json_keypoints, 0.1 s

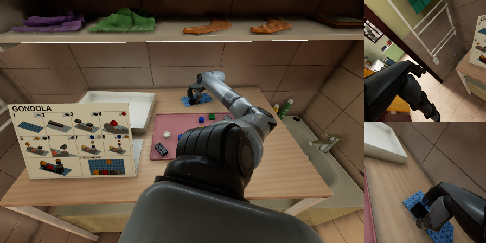R 205 -829 43, 10 -3 -99, 79 -61 10, 43, tips 17 17 124, 26 77 125, 6 76 124, -13 41 67. L 552 86 349, 0 0 -100, -100 0 0, 96, tips 17 13 122, 29 -106 123, 6 -107 125, -18 -107 121. Base. Head -75 45. Camera 72 -79 594, 19 -69 -70, -96 -27 0
{"right": {"points": [192.4, -825.1, 161.8, 179.8, -810.0, 39.3, 229.5, -848.3, 45.7], "thumb": [16.8, 17.0, 123.6], "index": [26.3, 76.8, 124.8], "middle": [5.6, 76.2, 124.4], "ring": [-13.1, 40.7, 66.9]}, "left": {"points": [551.9, 86.3, 468.5, 493.8, 86.3, 348.6, 609.8, 86.3, 348.4], "thumb": [16.9, 12.7, 122.0], "index": [29.1, -106.0, 123.5], "middle": [5.6, -106.9, 124.6], "ring": [-18.0, -107.0, 121.0]}, "base": [0.0, 0.0, 0.000], "head": [-1.302, 0.779]}

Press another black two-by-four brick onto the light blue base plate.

{"right": {"points": [195.6, -804.7, 173.6, 181.7, -790.9, 51.1, 234.7, -824.1, 57.5], "thumb": [16.7, 17.1, 123.6], "index": [25.8, 77.1, 124.8], "middle": [5.6, 76.2, 124.8], "ring": [-13.4, 40.3, 66.4]}, "left": {"points": [551.7, 86.7, 468.5, 493.6, 86.6, 348.6, 609.6, 86.6, 348.5]}, "base": [0.1, 0.0, 0.000]}
